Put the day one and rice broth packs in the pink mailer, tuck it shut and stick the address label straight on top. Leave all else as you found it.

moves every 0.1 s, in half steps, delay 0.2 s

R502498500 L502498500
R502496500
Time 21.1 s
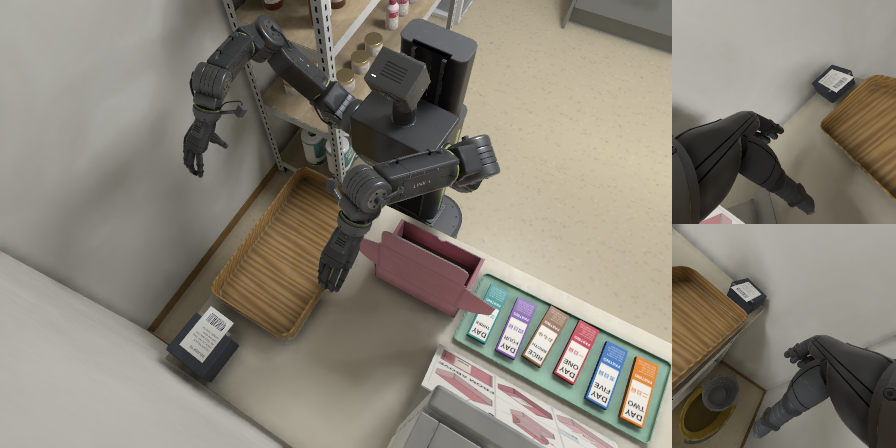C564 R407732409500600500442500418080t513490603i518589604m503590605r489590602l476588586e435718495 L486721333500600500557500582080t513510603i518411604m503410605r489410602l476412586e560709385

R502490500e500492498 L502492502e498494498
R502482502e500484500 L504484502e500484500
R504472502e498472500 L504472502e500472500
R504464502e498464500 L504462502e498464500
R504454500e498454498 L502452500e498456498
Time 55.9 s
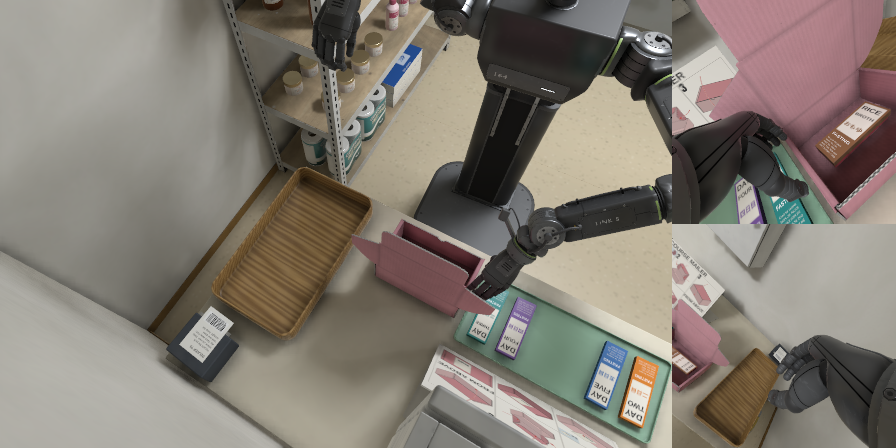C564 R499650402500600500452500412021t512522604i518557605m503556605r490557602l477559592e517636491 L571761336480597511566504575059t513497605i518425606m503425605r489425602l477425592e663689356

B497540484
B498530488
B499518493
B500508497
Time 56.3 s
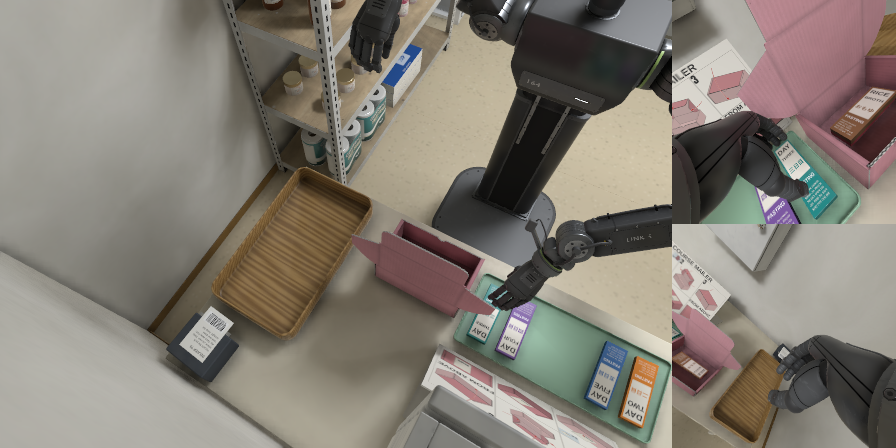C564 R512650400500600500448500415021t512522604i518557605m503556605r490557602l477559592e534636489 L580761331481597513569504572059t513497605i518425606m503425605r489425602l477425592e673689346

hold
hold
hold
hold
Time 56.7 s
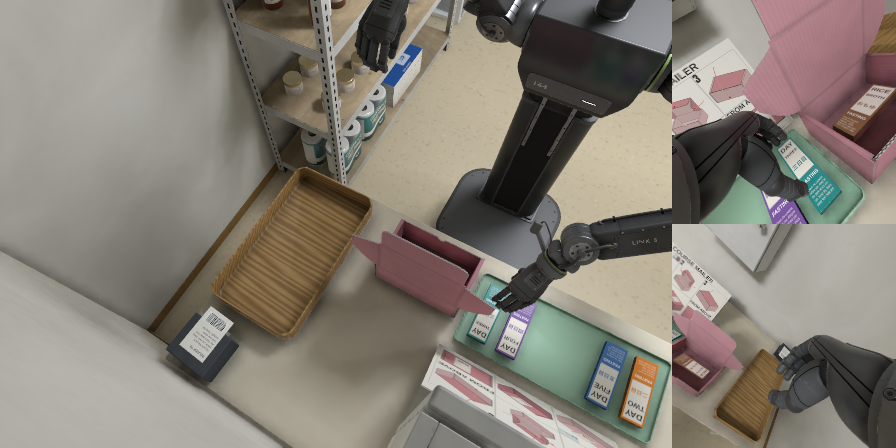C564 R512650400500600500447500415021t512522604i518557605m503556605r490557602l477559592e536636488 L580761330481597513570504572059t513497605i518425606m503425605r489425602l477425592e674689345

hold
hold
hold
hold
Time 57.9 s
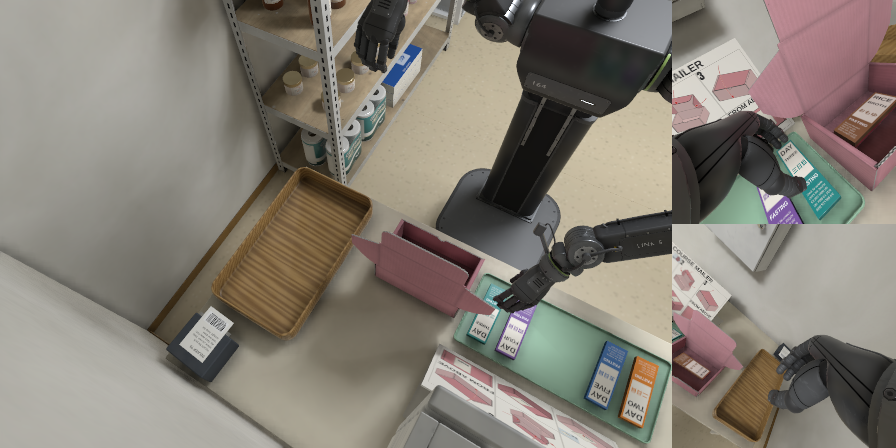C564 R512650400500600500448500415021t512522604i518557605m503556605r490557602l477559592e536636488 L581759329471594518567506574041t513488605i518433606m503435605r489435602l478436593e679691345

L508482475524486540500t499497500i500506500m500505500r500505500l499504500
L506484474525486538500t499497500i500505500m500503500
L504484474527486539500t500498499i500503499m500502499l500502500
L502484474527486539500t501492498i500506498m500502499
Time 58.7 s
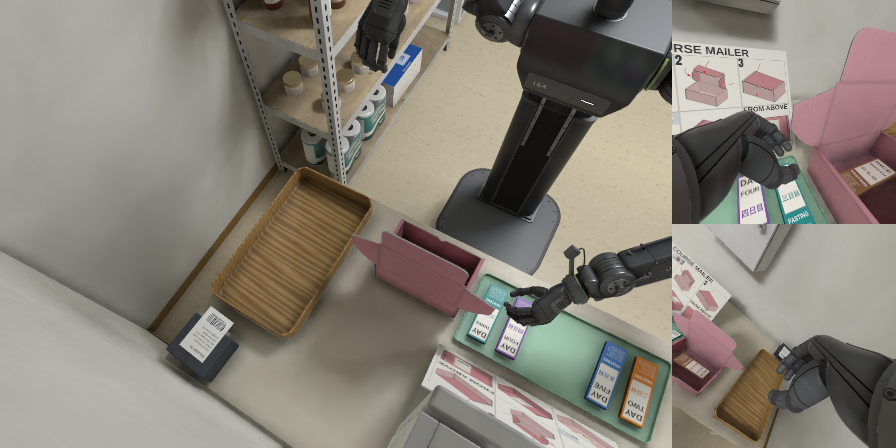C564 R513650400500600500448500415021t512522604i518557605m503556605r490557602l477559592e536636488 L581754321434567534551508585020t513477604i518445605m503444605r489443602l477441592e689701347

L494484475525486538500
L492484475525486538500t499507502i500495501
L490484477525484538500
L490484477524484540500
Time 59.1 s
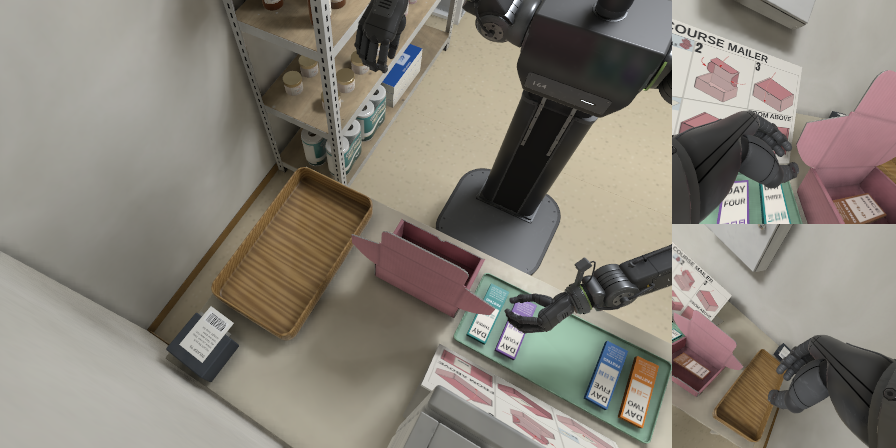C564 R513650400500600500448500415021t512522604i518557605m503556605r490557602l477559592e536636488 L579750316417543536542505591020t513477604i518444605m503443605r489443602l477441592e690709348

L490484481525486538500e491560515
L493488485517490528500
hold
hold
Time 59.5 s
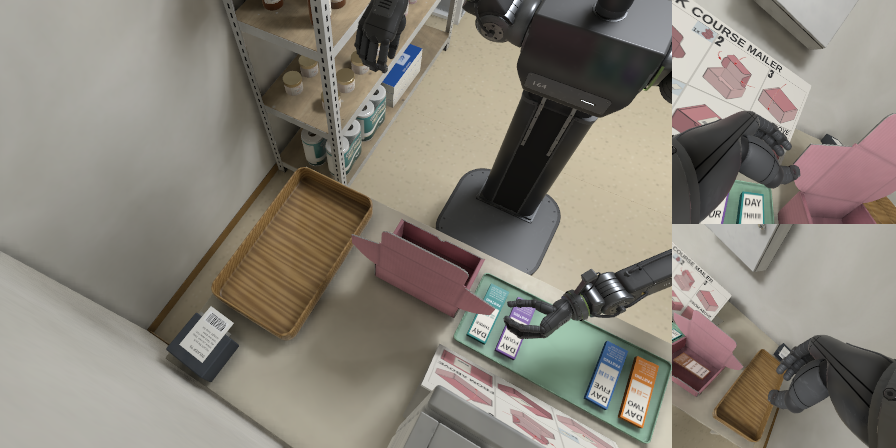C564 R513650400500600500448500415021t512522604i518557605m503556605r490557602l477559592e536636488 L577747312408520534534501594022t513478605i518443605m503443605r489443602l477441592e689718350

hold
hold
R500500504
R489502511498502498500
R468508525495504491500
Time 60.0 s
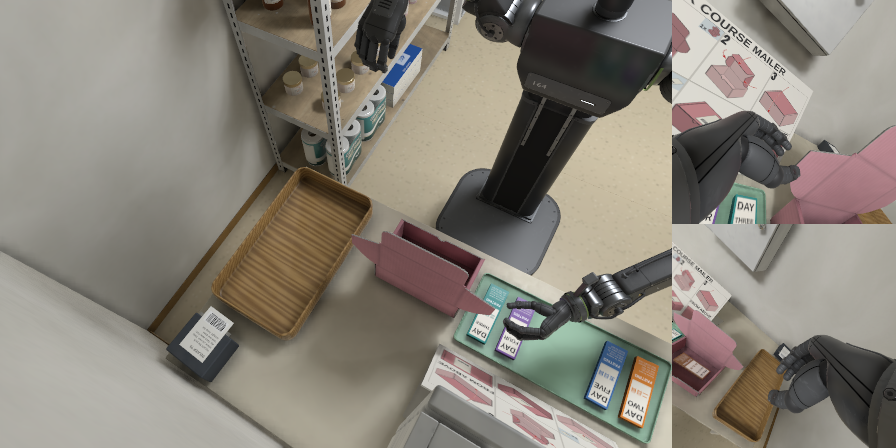C564 R513650400500600500448500415021t512522604i518557605m503556605r490557602l477559592e536636488 L577747312407517533533500594022t513478605i518443605m503443605r489443602l477441592e689719350

R440520545489508485500e475532534
R412536564482510476500e463550551
R388556580477512468500e456568564
R375584593473514461500e447592571
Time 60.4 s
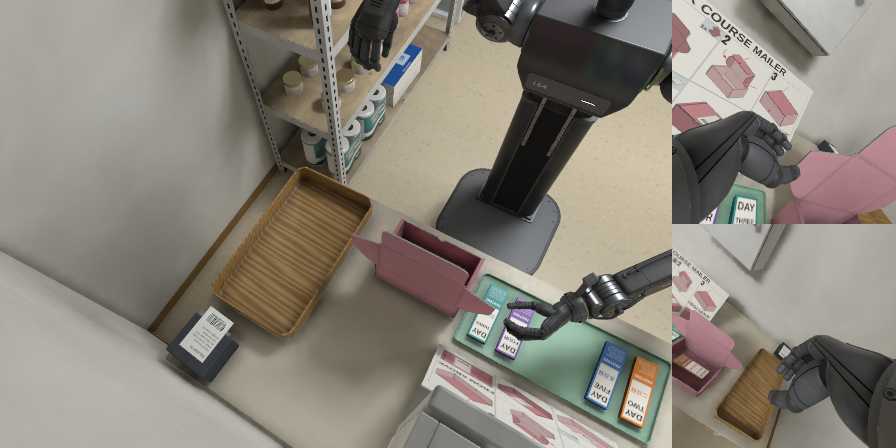C564 R507652404505600497445500416022t512522604i518557605m503556605r490557602l477559592e532641493 L577747311407517533533500594022t513478605i518443605m503443605r489443602l477441592e689719350

R370616596470514455500e443616573
R375652593467512449500e443642571
R390688578463510444500e444664559
R417722552461506440500e454680544
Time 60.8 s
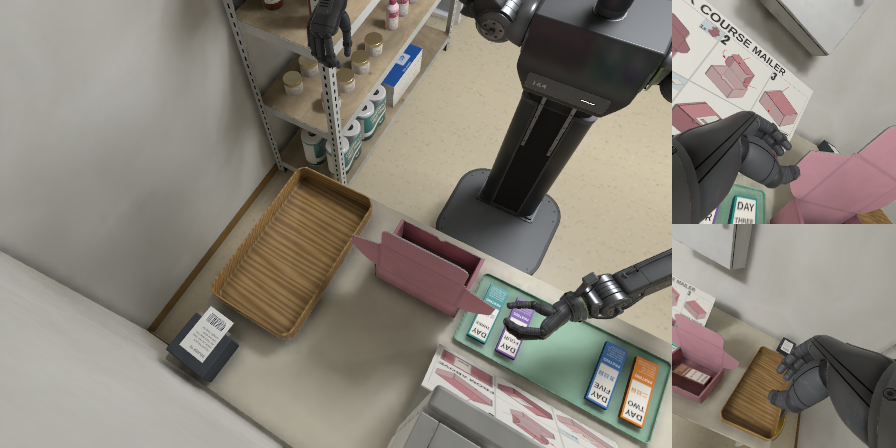C564 R487666418527594480439500421022t512522604i518557605m503556605r490557602l477559592e523659506 L577747312407517533533500594022t513478605i518443605m503443605r489443602l477441592e689719350

R450746519462502438500e462696521
R475744484457504440500e474706496
R481716450455512450500e485702468
R482680416454518457500e496690437
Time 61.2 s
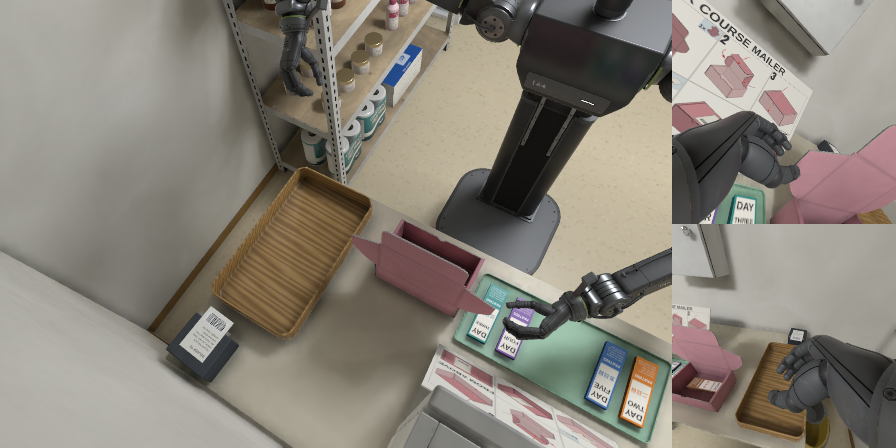C564 R474697426552576461437503422022t512522604i518557605m503556605r490557602l477559592e517682512 L576747312407518533533500594022t513478605i518443605m503443605r489443602l477441592e689719350

R491648383457520464500e501670408
R510626352463516468500e507648382
R532604332469512471500e514622371
R551580324474506475500e519596365
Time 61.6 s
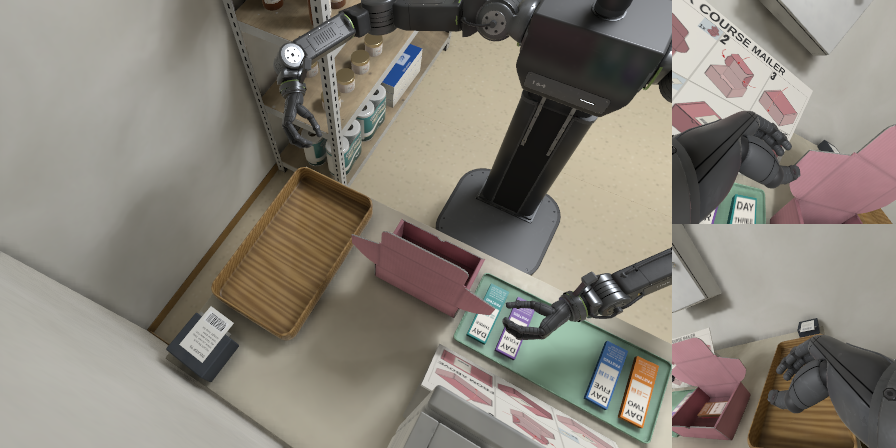C564 R470729414566546441432502426022t512522604i518557605m503556605r490557602l477559592e516714504 L576747312407518533533500594022t513478605i518443605m503443605r489443602l477441592e689719350

R564556331480502480500
R569534348485498487500
R564518373489498491500
R553508405493498493500
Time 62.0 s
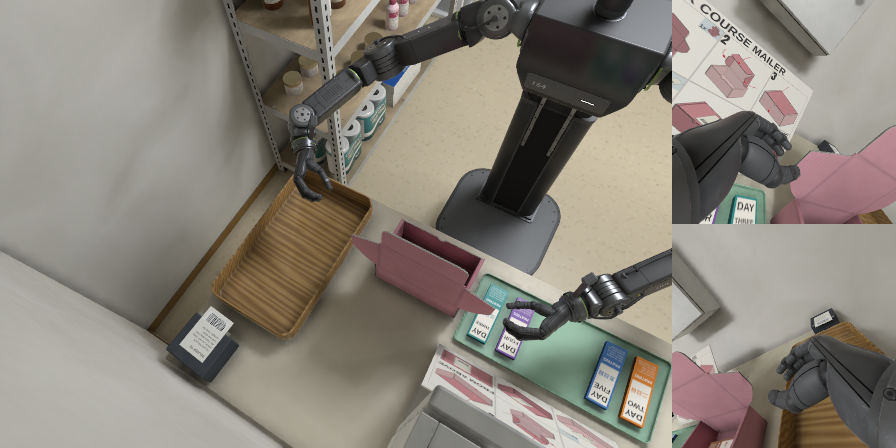C564 R478745382570524432430501428022t512522604i518557605m503556605r490557602l477559592e519734478 L576747311407517533533500594022t513478605i518443605m503443605r489443602l477441592e689719351

R536502439494500495500
R519498472
hold
hold
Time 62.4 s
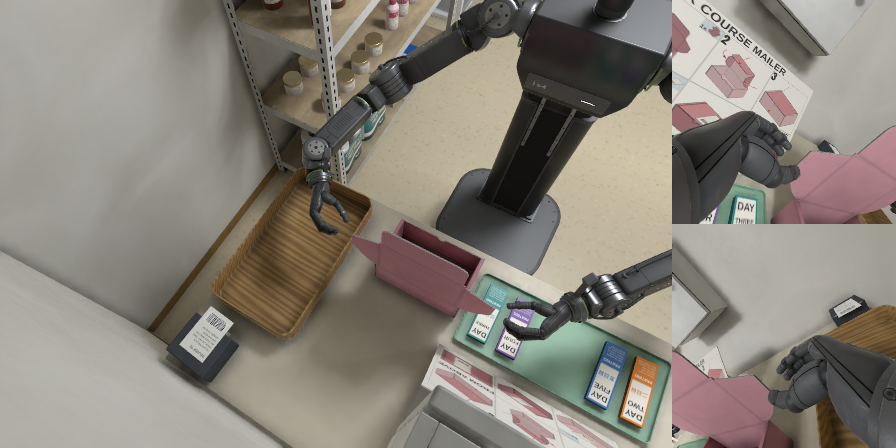C564 R486747367572518433432501427022t512522604i518557605m503556605r490557602l477559592e521737469 L577747311407517533533500594022t513478605i518443605m503443605r489443602l477441592e689719351

hold
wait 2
R517500488498500500500t500505500i500497500m500496500r500495500l500495500 L483502508500500502500t500495500i500505500m500504500r500505500l500505500
R532504475 L465506513
R541506468498500498500i500497500m500496500 L454508516502500504500m500504500
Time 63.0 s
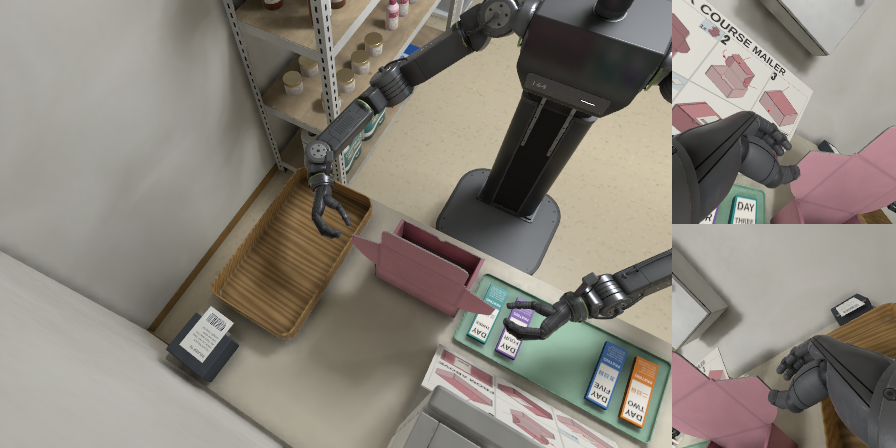C564 R487746366571517432431500428022t512522604i518557605m503556605r490557602l477559592e522738468 L577747312407517533533500594022t513478605i518443605m503443605r489443602l477441592e689720351

R539506468t500501500i500501500m500501500 L454508516502500502500t500496499m500501500r500502500
R535506471t501505499i500498500m500499500e507506487 L458506516t501491498i500504499m500502500
R533504473t500501500i500499500e505504486 L462504517t500501500i500501500
R526502482t501503499i500499500m500499500e503502488 L475502514t500502500i500499500
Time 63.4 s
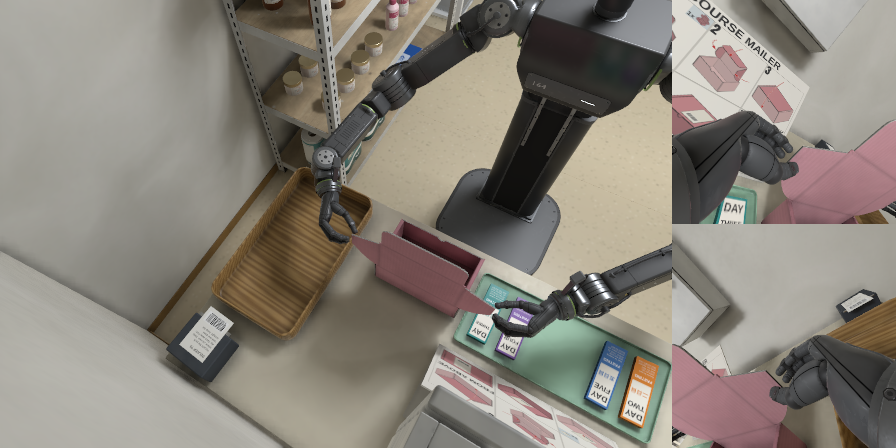C564 R492747361572516432431500428014t512526604i518554605m503552605r490552602l477554592e523739466 L570748313407516533534500594012t513473605i518448605m503447605r489447602l477446592e684723351

Rt501509497i500496499m500498499e503502490
Rt500501500i500501500m500501500 Li500499500
Rt500504499i500498500m500499500r500496500l500496500 Lt500499500i500502500m500502500r500503500l500503500
Rt500506498i500497499m500498500 Lt500497500i500504500m500504500r500505500l500505500
